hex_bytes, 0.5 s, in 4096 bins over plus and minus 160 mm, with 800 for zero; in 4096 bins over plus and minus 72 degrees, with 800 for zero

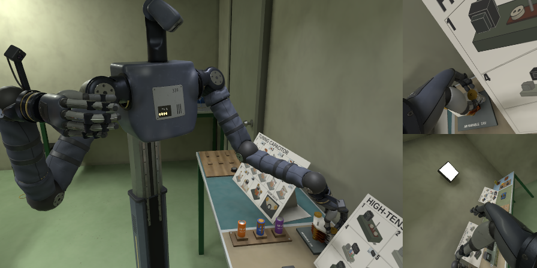R -176 110 518, 94 4 33, 33 1 -94, 96, tips 15 -12 123, 21 106 124, 4 106 125, -13 107 122, -28 104 102. L 470 627 806, -1 100 -1, -95 -1 -32, 27, tips 15 -25 125, 24 -67 125, 6 -67 125, -10 -40 62, -21 -40 57. Base. Camera 711, 0 32 95, 100 0 0

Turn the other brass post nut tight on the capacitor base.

8008008008008008000008008008008008008008008008008008008008008008008007FF7F8809804702EE780F7587CF7ED84B7EE80185A7E48027FB7C47FD7F87D7800800800
